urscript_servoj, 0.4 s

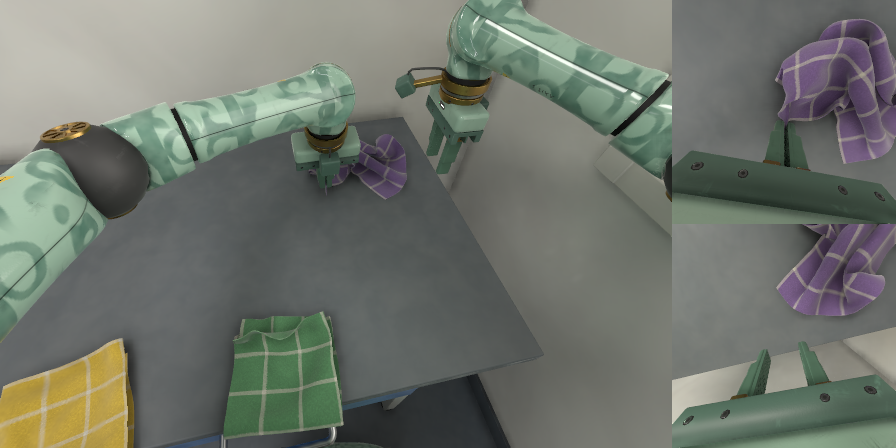R joints 90 28 -76 73 121 -120 -15, 592 -187 963, 0 1 -100, 99 16 0, 40. L joints 88 5 -86 63 99 -101 101, 603 21 896, 19 4 -98, 21 -98 0, 3. Torso joints 296. Base. Head 0 52. Camera 158 0 1324, 62 0 -79, 0 -100 0
servoj([1.5787, 0.4866, -1.3222, 1.2683, 2.1094, -2.0962, -0.2668]) # right
rq_move(162) # right
servoj([1.5363, 0.0865, -1.5001, 1.0938, 1.7354, -1.7622, 1.7713]) # left
rq_move(248) # left
set_torso([0.296])
set_base([0.000, 0.000, 0.0000])
set_head([-0.0017, 0.9078])

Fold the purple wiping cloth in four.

servoj([1.5469, 0.3409, -1.3057, 1.1475, 2.0296, -2.0675, -0.4105]) # right
rq_move(158) # right
servoj([1.5432, 0.1984, -1.5068, 1.2691, 1.7981, -1.8125, 1.8499]) # left
rq_move(241) # left
set_base([0.000, 0.000, -0.0001])
set_head([-0.0005, 0.9076])
